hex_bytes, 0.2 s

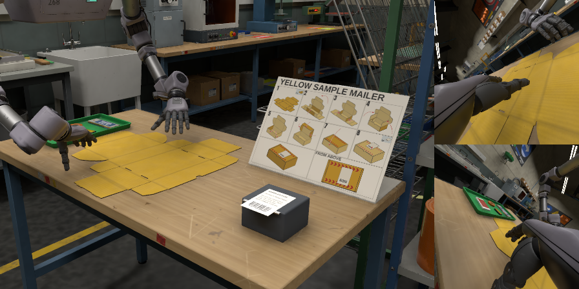R -447 500 1308, 4 95 31, 11 -31 95, 96, tips 15 -12 123, 26 105 124, 5 106 125, -16 106 122, -40 102 103. L -158 499 1514, 2 95 -31, -6 31 95, 58, tips 81 -65 96, 29 -136 105, 5 -141 113, -18 -129 111, -42 -110 98. Base. Camera 1342, 0 33 94, 100 0 0

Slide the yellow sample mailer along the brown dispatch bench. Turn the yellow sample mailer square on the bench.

800800800800800800000800800800800800800800800800800800800800800800800800800800800800AFD7B17A67CB8008008008007E77EF7FC7BB7BF7F47CF7C2800800800
